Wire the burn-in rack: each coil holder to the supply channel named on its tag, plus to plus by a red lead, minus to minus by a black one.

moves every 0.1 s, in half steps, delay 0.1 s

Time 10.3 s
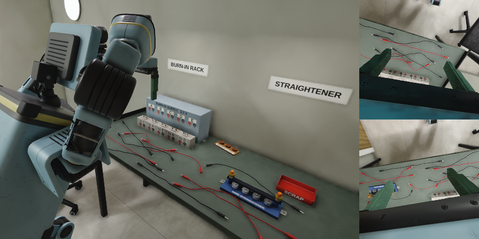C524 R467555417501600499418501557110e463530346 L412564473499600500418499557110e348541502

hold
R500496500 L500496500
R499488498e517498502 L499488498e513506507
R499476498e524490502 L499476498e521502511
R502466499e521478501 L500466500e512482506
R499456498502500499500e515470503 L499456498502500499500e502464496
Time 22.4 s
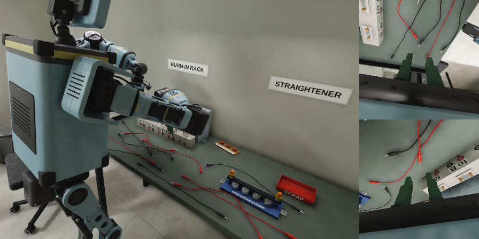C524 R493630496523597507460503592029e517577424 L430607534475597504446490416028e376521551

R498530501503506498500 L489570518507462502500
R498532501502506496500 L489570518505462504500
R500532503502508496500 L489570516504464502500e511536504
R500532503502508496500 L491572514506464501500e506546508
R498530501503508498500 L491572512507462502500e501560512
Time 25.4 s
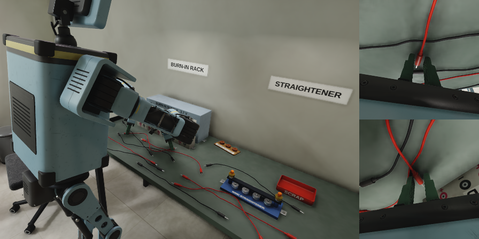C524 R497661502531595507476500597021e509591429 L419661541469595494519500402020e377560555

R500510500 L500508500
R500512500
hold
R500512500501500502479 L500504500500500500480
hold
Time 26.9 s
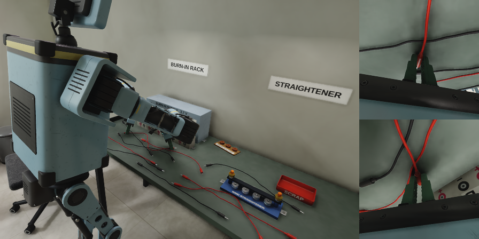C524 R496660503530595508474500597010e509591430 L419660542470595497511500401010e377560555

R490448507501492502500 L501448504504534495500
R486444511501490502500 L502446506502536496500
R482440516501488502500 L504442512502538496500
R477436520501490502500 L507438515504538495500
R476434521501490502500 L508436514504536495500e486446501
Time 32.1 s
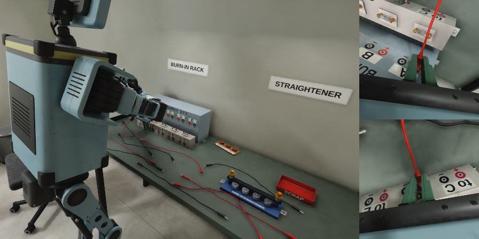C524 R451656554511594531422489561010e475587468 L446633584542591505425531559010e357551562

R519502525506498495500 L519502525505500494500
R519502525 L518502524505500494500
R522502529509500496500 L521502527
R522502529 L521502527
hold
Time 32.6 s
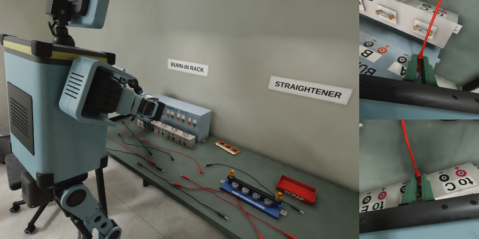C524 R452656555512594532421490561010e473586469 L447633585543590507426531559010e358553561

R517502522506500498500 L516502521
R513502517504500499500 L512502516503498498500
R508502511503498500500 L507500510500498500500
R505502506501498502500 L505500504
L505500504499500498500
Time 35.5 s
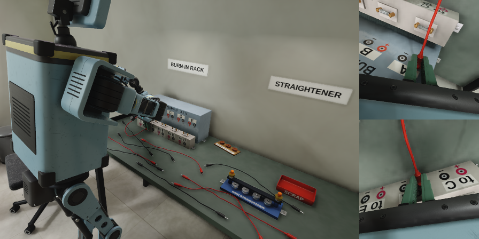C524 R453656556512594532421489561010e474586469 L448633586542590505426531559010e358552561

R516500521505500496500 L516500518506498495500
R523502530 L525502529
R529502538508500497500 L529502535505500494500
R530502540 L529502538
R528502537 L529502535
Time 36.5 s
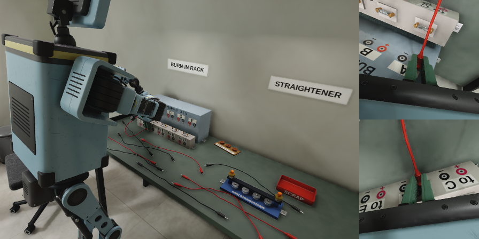C524 R453656556512594532421489561010e473586469 L448633586542591505426531559010e358552561

R501500502
hold
R501500502500500500500
hold
hold
R500502500500500500518 L502500499500500500518
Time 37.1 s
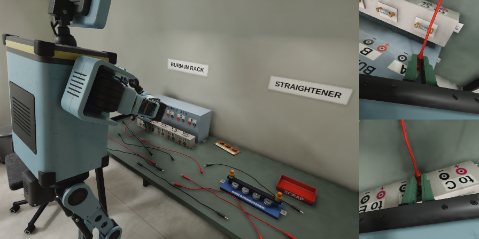C524 R453656556511594532421489561010e474586468 L448633586543590505425532559010e358552561

hold
hold
R500498500 L498500501
R500496500 L496498501
R499486496 L492488499
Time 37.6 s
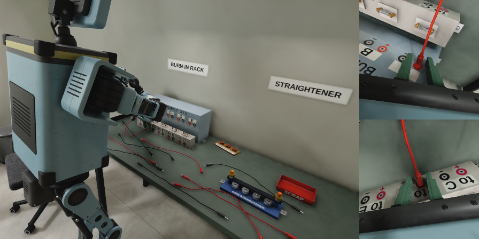C524 R452657555511594532421489561028e474587468 L448633586543590505425532559028e358552561

R497472492 L487476500
R495452486500506500500 L479464499501496502500
R494434482500514500500 L470460497501490502500
R492422483498524501500 L462464499500484503500
R492420483497532500500 L457474500498480504500
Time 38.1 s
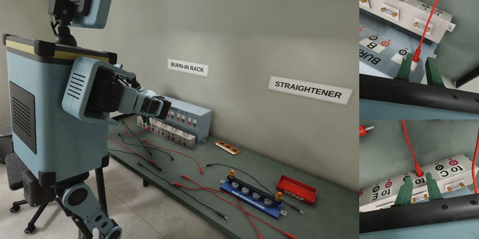C524 R451644552513594531426488566028e479583468 L442625586542591508422531555028e352546562

R495420481497536500500 L460480498499478506500e474466499
R503426475496536501500 L467484493499476506500e483466498
R521442464496538501500 L481488482499476506500
R536458455498538501500e529496483 L495490471499476506500
R552472446498538501500e543506470 L508494461499476506500
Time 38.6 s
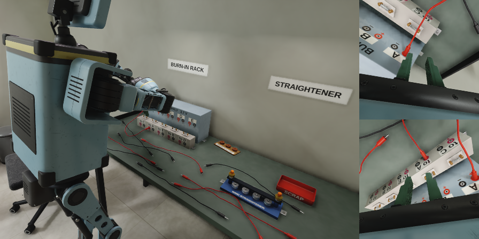C524 R453625545522595523454490588028e483575469 L434621583534593516411527536028e346538562

R561482438497538500500e548506464 L514492456499476506500
R564486436497538500500e550504460 L516496452498476507500
R564484436497538500500e555480460 L519494453499476506500
R564488436496538501500e558462461 L518498451499476506500
R563492437497538502500e557458459 L516500452499476506500
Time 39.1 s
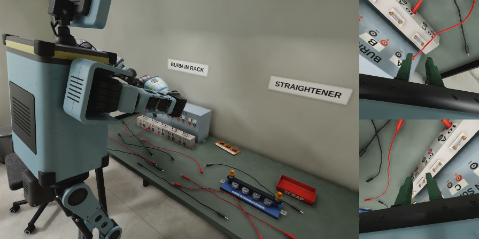C524 R470620527528595512488491599028e496575459 L438619571525594523403522514028e354533560

R561498435498540501500e553464454 L519502453499476506500
R563502434497540500500e549466452 L519504453499474506500
R564504436496538501500e541478448 L518506451498474504500
R564506436497538502500 L517508449498476504500
R561508435498538501500 L516508452499476506500
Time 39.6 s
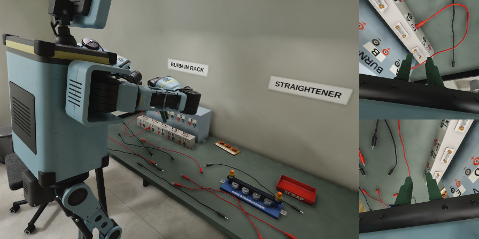C524 R488620510529596499526493596028e511566446 L443620557514595527402517490028e367531557

R561510435497538500500e532492443 L515512451498476507500
R561508435496538501500e532480443 L518510451498476507500
R561506435498538501500e529486440 L518508451499476506500
R561508435498538501500 L515508451499476506500
R561508435498540501500 L518508451499476506500
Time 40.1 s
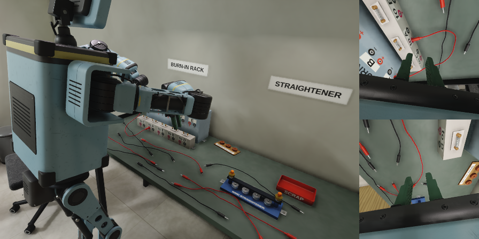C524 R505622492525596487559495581028e519564430 L448623544502596528406511468028e381532552

R561508435496538501500 L518508451499476506500
R561508435496538501500 L517510449499476506500
R560508437498538501500 L515508451499476506500
R560510437498538501500 L515510451499476506500
R555518440497538500500 L516518455498476504500
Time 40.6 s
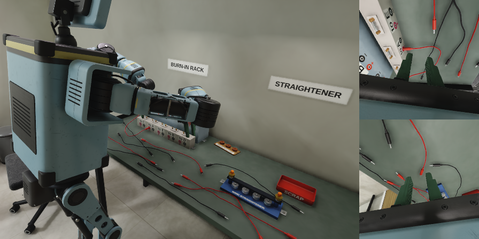C524 R522625474517596477584498554028e524564413 L452625530490596526416506447028e394535544

R548530448497538500500 L514530459498476504500
R537548459498538501500 L510548467499476506500
R528562471498538501500 L507564477499476506500e534546469
R522572476497536500500 L505572481499476506500
R517570482497532500500 L505568486501480504500
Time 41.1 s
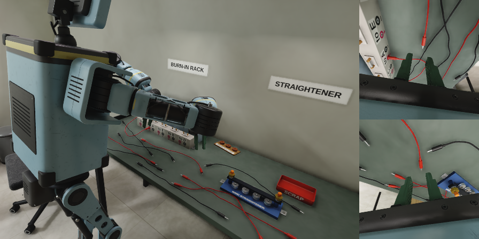C524 R533637462507595470598499520028e524567403 L455637521480595522430502429028e404545536

R510556487498526501500 L502556489500484503500
R505536494500518500500 L501538494498490501500
R502516496 L500518497500496500500
R500506497
hold
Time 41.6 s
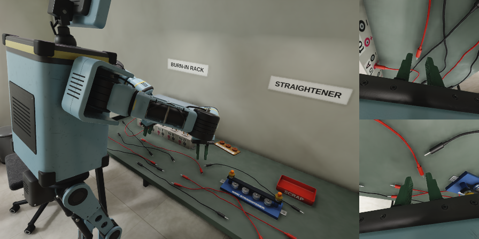C524 R535648459501595468600500503028e523572404 L456648519475595520438500421028e408555532

hold
R500508497500498500492 L495508504500500500492
R501516492500496500500 L490516507
R502526483500492500500 L486526511
R503534480500490500500 L481534515500502500500
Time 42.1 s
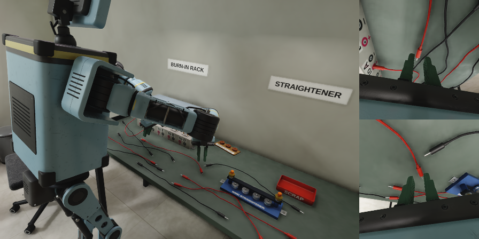C524 R536650458502595468600500505020e522573404 L454650520475595520438500421020e408556532

R503540480500490500500 L480538513
R502538483500492500500 L486536511500502500500
R502532489500494500500 L490530507
R502524496 L495524504
R500518500 L498518501
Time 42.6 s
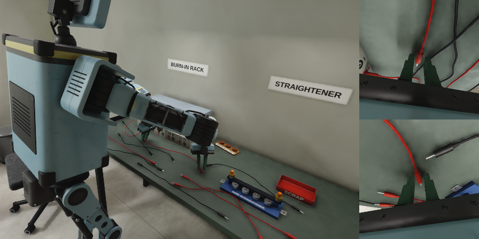C524 R536660453504595468599500513020e521576402 L450660522475595520437500422020e406561534

R500512500 L500512500
R500506500 L501506502e497510502
hold
hold
R500502500501500502480 L500502500500500500480
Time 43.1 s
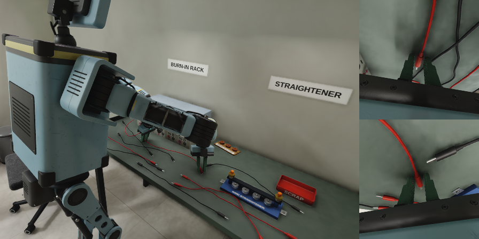C524 R536662453504595468599500513020e521577402 L450662522475595520437500422020e405564533

hold
R500502500500500500500
L502502503
hold
hold
R498492501500494500500 L501492502500504500500
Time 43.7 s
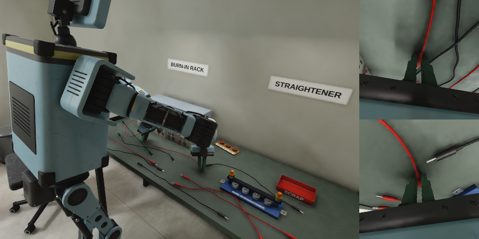C524 R536662453504595469599500513010e521577402 L450662522475595520437500422010e405564533

R497480502500488500500 L500482503500510500500
R495464506500478500500 L500464503500514497500
R492452509500470500500 L498452504500518497500
R488442514500466500500 L499444506500522500500
R483438518498464501500e509468498 L500440510500524500500
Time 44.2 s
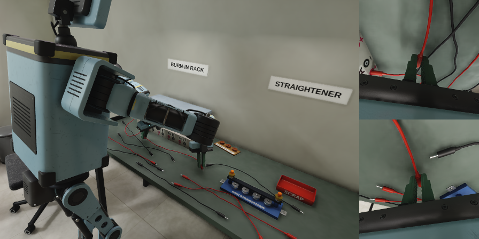C524 R535655455509595470596500529010e522574400 L450655523479595522429501429010e404558536

R481434525500464500500 L501434514500524497500
R476432528500464500500 L502432519500524497500
R473432533498464501500 L502432519500524500500
R469434539498464501500 L503436520500524500500
R463446544500464500500 L503448523500524497500
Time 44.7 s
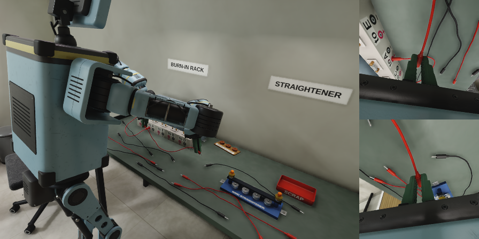C524 R529637462519595475580500560010e524566401 L451637527486595527415502448010e399544541

R456460548500462500500 L502460526500524497500
R450474553500462500500 L502474529502524499500
R445484560500464500500 L504484532502524499500
R443490561500464500500 L503490533499524498500
R445490562500464500500 L503488533499524498500
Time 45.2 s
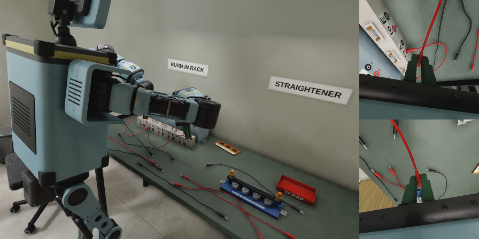C524 R516626476526595483554500584010e524564412 L451627535495595529405504469010e393537546

R442488562500464500500 L503488530500524497500
R442490562500464500500 L503488530502524496500
R442490562500464500500 L501490532500524497500
R442490562501464502500 L503490533502524499500
R442488562501462502500 L503488533500524497500
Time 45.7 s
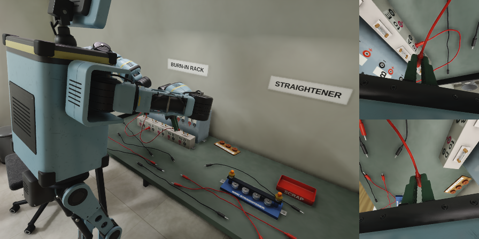C524 R500623493531595493522500598010e519564429 L452624543504595529401506492010e386535550

R442490562500462500500 L503488530500524497500e477488510
R442492559500464500500 L503488530500524497500
R445496557500464500500 L503492530502526499500
R458512550502464499500 L505500529502524499500
R472532542503464500500 L508508527500524497500
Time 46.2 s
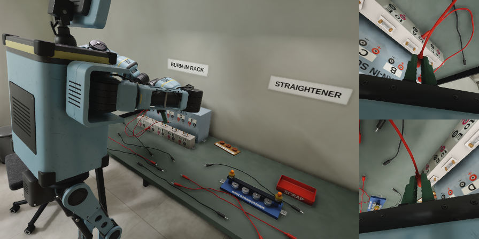C524 R484621509531595504487501599010e512563445 L453621552512595528402508516010e379533553

R490556530501462502500 L512518526499524498500
R502572519500462500500 L514526525500524497500
R508580514500464500500 L514530525500524497500
R509580516501464502500 L513530523500524497500
R508578514501464502500 L515528523500524497500
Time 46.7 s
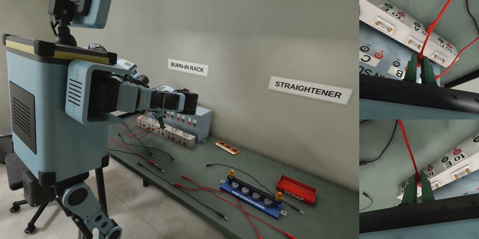C524 R481637517528595515453500588010e509569447 L456626559520595524408510538010e377538555

R507570512502464499500 L517524522502524499500
R507556512502466499500 L519520521502522499500
R506544511500468500500 L517514519500520497500
R504530509500474500500 L512510516500516497500
R502518506500484500500 L508506511502510499500
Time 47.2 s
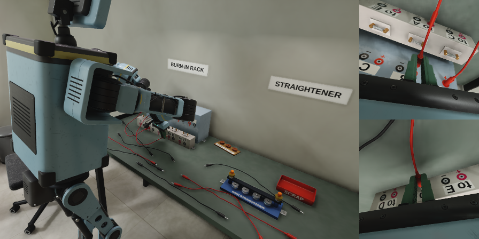C524 R483654521522595523426500568010e508576446 L460632565527594519419512557010e377545555

R501508502 L504502505500506500500
R500504500500498500500 L501500502
L500500500
hold
hold
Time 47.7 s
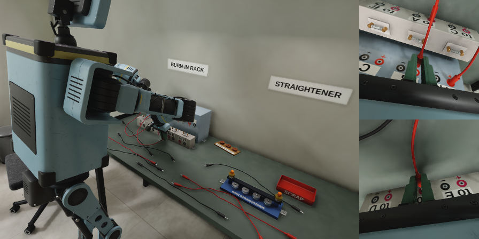C524 R484657522520595525421500562010e507576445 L462633567528594518422512562010e377546555

hold
R502500503498500501500 L505500506
R506500508498498501500 L508498514
R510500513 L509500516
R510500513 L510500513501500502500
R508500514 L513500513
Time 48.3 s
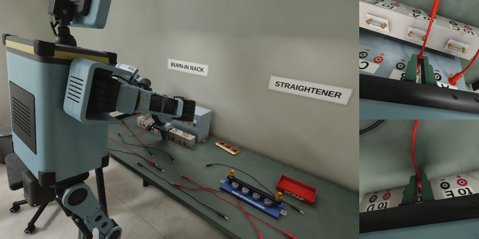C524 R485657523519595524421500561010e507576446 L463633569528594518422512562010e378547555

R513498517 L515498516
R518500524503500498500 L522500526502500496500
R524500532505500496500 L526502531504500495500
R525500533506500495500 L527502532506500495500
R530500540 L531502537
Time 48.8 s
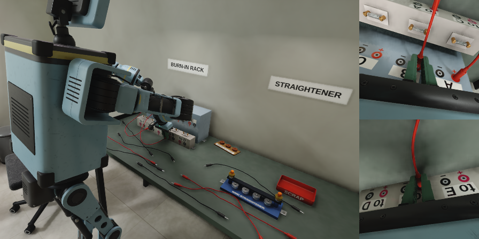C524 R487657526520595523421501561010e505576448 L465633572527595518422511561010e381550553

R528500537 L531502537505500494500
R524500532 L526502531
R519500525 L520502523
R512500516506500498500 L511502514504500495500
R504498509503500500500 L505502506502500496500
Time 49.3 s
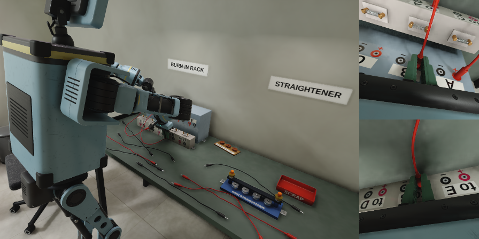C524 R487657527520595523421502561010e505576449 L466633573526595518422510561010e382550553

R498498501 L499500498500500497500
R500498500503500500500 L500500497499500498500
R500498500 L500500497
hold
hold
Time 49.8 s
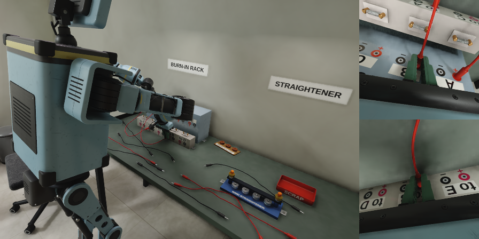C524 R487657526519595524421501561010e506576448 L466633573527595518422511561010e381549554

R498498501500500500518 L498500497500500500518
hold
R499500498 L500500500
hold
R500494497 L499494498
